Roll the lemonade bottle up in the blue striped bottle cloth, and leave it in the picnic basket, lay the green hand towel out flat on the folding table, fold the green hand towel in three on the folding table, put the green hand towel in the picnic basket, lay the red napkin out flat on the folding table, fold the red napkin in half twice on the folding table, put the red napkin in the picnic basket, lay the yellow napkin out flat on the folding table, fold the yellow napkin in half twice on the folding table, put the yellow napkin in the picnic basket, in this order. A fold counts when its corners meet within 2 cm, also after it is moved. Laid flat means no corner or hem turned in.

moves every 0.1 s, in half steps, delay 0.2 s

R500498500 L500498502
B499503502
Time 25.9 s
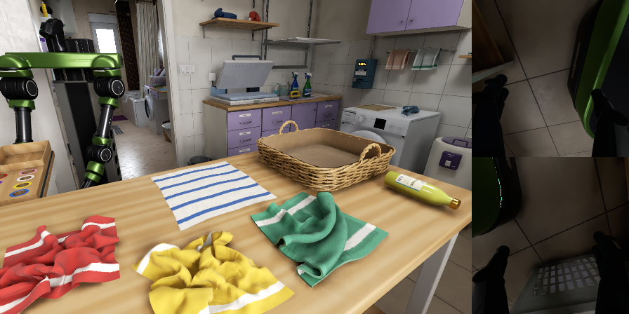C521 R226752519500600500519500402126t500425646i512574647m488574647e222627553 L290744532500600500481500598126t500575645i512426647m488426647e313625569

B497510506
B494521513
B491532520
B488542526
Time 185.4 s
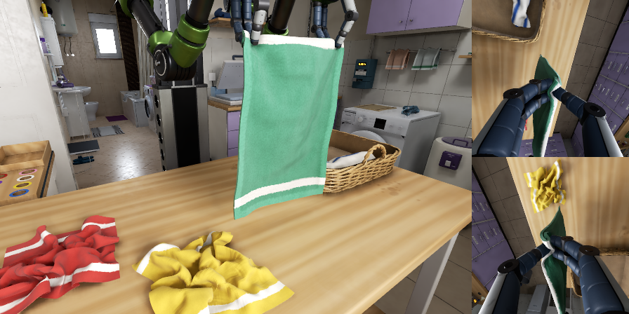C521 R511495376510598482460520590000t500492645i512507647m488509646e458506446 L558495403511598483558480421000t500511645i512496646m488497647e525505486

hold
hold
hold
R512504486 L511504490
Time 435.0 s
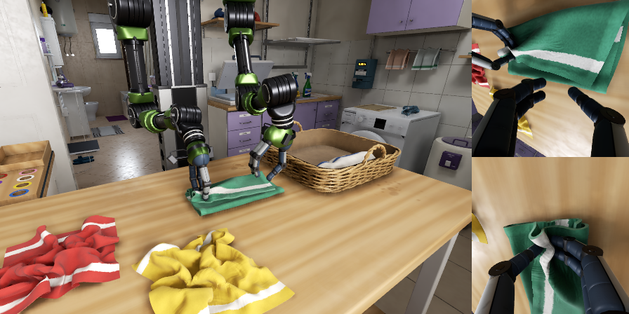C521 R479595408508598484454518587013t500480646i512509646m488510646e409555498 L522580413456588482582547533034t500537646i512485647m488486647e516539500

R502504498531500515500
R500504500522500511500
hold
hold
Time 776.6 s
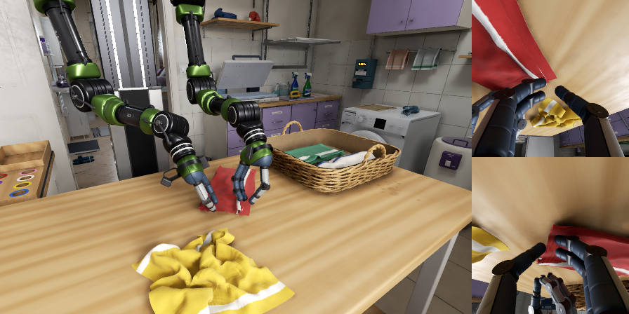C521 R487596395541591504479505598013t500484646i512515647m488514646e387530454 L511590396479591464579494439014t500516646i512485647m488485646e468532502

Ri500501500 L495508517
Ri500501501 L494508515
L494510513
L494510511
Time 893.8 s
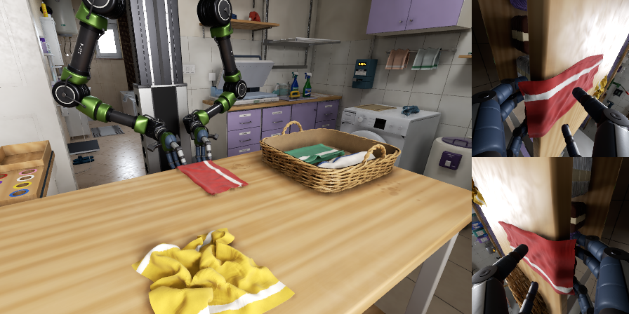C521 R450599468549570448463571560069t500456646i512542647m488542647e340535501 L473599482525570434537429440069t500544646i512457647m488458647e502539592

R500480502 L500480502
R500478500 L500478502
R500478500 L500480500
L500484500
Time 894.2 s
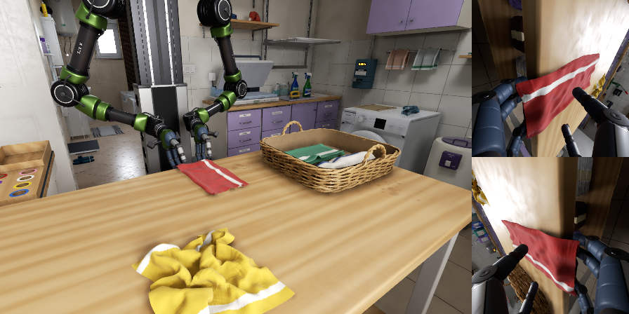C521 R451596469549570448463571560069t500456646i512542647m488542647e339534501 L473596483526570434537429440069t500544646i512457647m488458647e502539593

hold
hold
hold
hold
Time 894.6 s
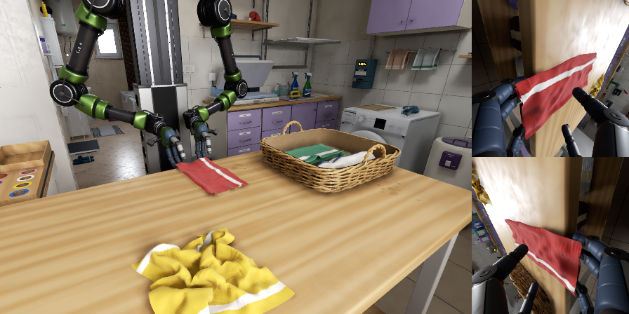C521 R451594468549570448463571560069t500456646i512543647m488542647e338534501 L473594483526570434537429440069t500544646i512457647m488458647e503539594

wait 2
R497502505t500505500i500495500m500495500 L497502505t500495500i500505500m500505500
R495506509 L495506509
R494508511t500505500 L493508509t500495500i500505500m500505500
R495506509t500505500i500495500m500495500 L495508509t500495500i500505500m500505500
R495506507t500505500i500495500m500495500 L495506507t500495500i500505500m500505500
R497504507t500505500i500495500m500495500 L497504507t500495500i500505500m500505500
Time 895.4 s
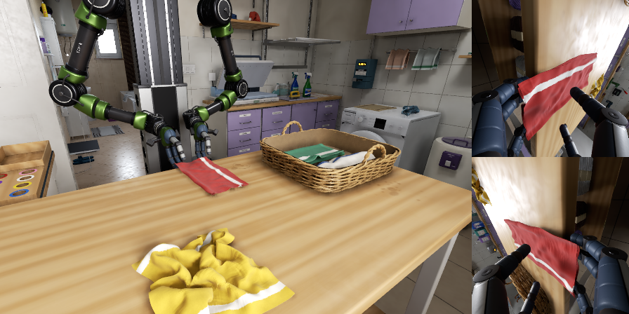C521 R450595469549570448463571560061t500460646i512538647m488538647e338533499 L473595483526570433537429440061t500539646i512461647m488462647e504539593

R497504507t500505500i500495500m500494500 L497504507t500495500i500505500m500505500
R497504507t500505500i500494500m500494500 L497504507t500495500i500505500m500505500
R497504507t500505500i500494500m500494500 L497506507t500495500i500505500m500505500
R497504507t500505500i500494500m500494500 L497504507t500495500i500505500m500505500
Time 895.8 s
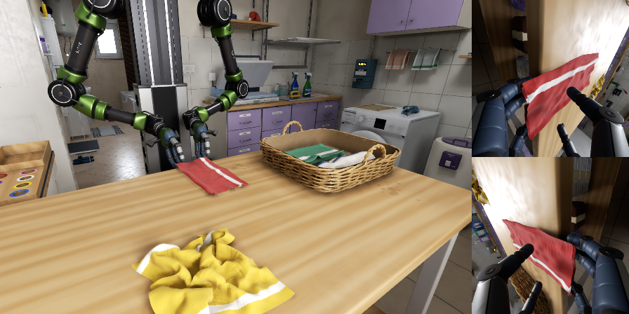C521 R449596470549570448463571560050t500466646i512533647m488533647e338533498 L472595484526570433537429440050t500534646i512467647m488467647e504539593

R497504507t500505500i500494500m500494500 L497504507t500495500i500505500m500506500
R497504505t500505500i500494500m500494500 L497504507t500495500i500505500m500506500
R497504505t500505500i500494500m500494500 L495504507t500495500i500505500m500506500
R497504507t500505500i500494500m500494500 L495504505t500495500i500505500m500506500
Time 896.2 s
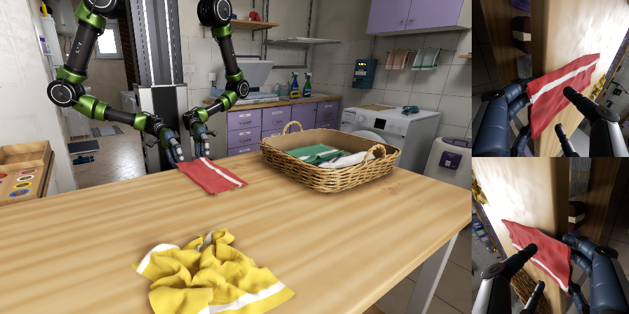C521 R449596471549570448463571560037t500472646i512526647m488526647e338533496 L472596485526570433537429440038t500528646i512472647m488473647e505539592

R495504507t500505500i500494500m500494500 L495504505t500495500i500505500m500506500
R495504507t500505500i500494500m500494500 L497504505t500495500i500505500m500506500
R495506505t500505500i500494500m500494500 L497504507t500495500i500505500m500506500
R497506507t500505500i500494500m500494500 L497504507t500495500i500505500m500506500
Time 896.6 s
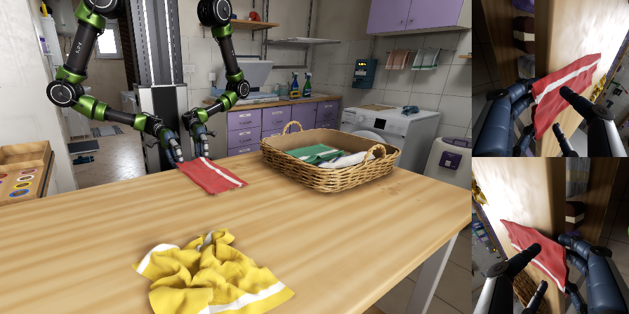C521 R448597472549570448463571560024t500478646i512520647m488519647e339533495 L471597486525570433537429440026t500522646i512478647m488480647e506539592

R497504507t500505500i500494500m500494500 L497504507t500495500i500505500m500506500
R497504507t500505500i500494500m500494500 L497506507t500495500i500505500m500506500
R497504507t500505500i500494500m500493500 L497506507t500495500i500505500m500506500
R497504507t500505500i500494499m500493499 L497504507t500495500i500505500m500506500
